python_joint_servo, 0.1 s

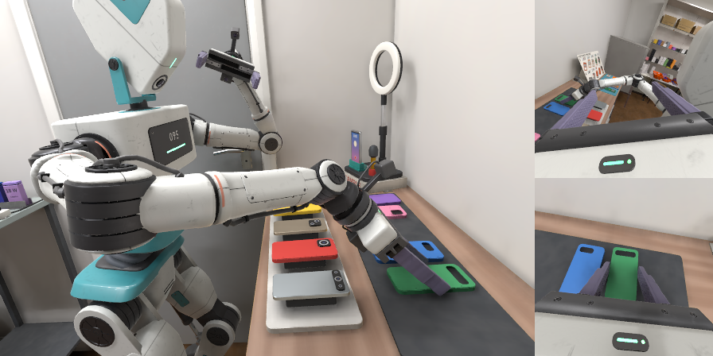R joints 92 41 -101 87 -123 49 55, 696 -208 24, 69 9 -72, 13 -99 0, 64. L joints 70 21 -3 133 -85 88 49, 307 25 406, 23 -96 -18, -86 -29 43, 128. Torso joints 310. Camera 521 -683 368, -19 93 -30, 98 17 -10
right.servo_j([1.610, 0.712, -1.769, 1.517, -2.144, 0.849, 0.952])
right.gripper.move(0.064)
left.servo_j([1.228, 0.373, -0.058, 2.314, -1.484, 1.538, 0.850])
left.gripper.move(0.128)
torso.move(0.310)

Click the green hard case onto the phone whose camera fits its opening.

right.servo_j([1.616, 0.713, -1.766, 1.518, -2.137, 0.854, 0.947])
right.gripper.move(0.053)
